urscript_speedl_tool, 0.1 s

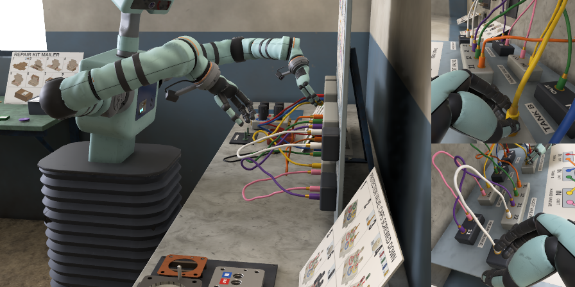R 58 312 1266, 53 79 -31, 51 0 86, 27, tips 13 19 105, 18 59 105, 3 59 105. L 305 383 1775, 58 80 -13, 21 1 98, 7, tips 13 -29 104, 19 -49 106, 3 -48 105. Base. Camera 659, 0 28 96, 100 2 0

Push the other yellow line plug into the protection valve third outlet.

speedl(in_tool([-0.003, 0.003, 0.001, 0.00, 0.00, 0.00]), a=5) # right
rq_move(168) # right
set_thumb([0.000, 0.000, 0.000]) # right
set_index([0.000, 0.000, 0.000]) # right
set_middle([0.000, 0.000, 0.000]) # right
speedl(in_tool([-0.009, 0.012, 0.008, 0.00, 0.00, 0.00]), a=5) # left
rq_move(255) # left
set_thumb([0.000, 0.000, 0.000]) # left
set_index([0.000, 0.000, 0.000]) # left
set_middle([0.000, 0.000, 0.000]) # left
set_base([0.000, 0.000, 0.00])
